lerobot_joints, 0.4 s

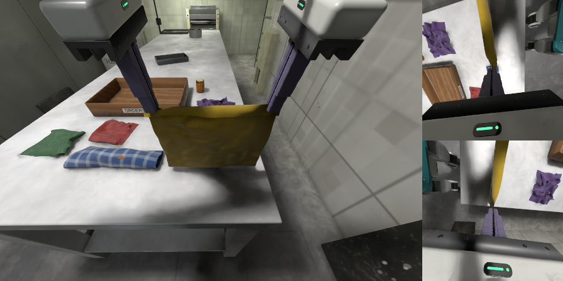R joints 124 34 -85 102 114 -103 -19, 410 -130 275, 18 1 -98, 98 0 18, 2. L joints 126 34 -86 102 115 -102 -18, 408 124 275, 18 0 -98, -98 -1 -18, 2. Torso joints 396. Base. Head 0 45. Camera 152 0 427, 71 0 -71, 0 -100 0
{"right_j1.pos": 124.3, "right_j2.pos": 34.4, "right_j3.pos": -84.8, "right_j4.pos": 101.9, "right_j5.pos": 114.0, "right_j6.pos": -103.4, "right_j7.pos": -18.7, "right_grip.pos": 2, "left_j1.pos": 125.8, "left_j2.pos": 33.5, "left_j3.pos": -86.3, "left_j4.pos": 102.0, "left_j5.pos": 114.7, "left_j6.pos": -102.3, "left_j7.pos": -17.9, "left_grip.pos": 2, "t1.pos": 395.8, "forward.pos": 0.0, "left.pos": 0.0, "turn_left.pos": 0.0, "pan.pos": -0.1, "tilt.pos": 44.9}

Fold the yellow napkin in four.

{"right_j1.pos": 127.9, "right_j2.pos": 36.1, "right_j3.pos": -81.8, "right_j4.pos": 108.0, "right_j5.pos": 120.1, "right_j6.pos": -105.0, "right_j7.pos": -12.3, "right_grip.pos": 4, "left_j1.pos": 129.6, "left_j2.pos": 35.1, "left_j3.pos": -83.6, "left_j4.pos": 107.8, "left_j5.pos": 120.7, "left_j6.pos": -103.7, "left_j7.pos": -11.9, "left_grip.pos": 4, "t1.pos": 396.5, "forward.pos": 0.0, "left.pos": 0.0, "turn_left.pos": 0.0, "pan.pos": -0.2, "tilt.pos": 44.9}
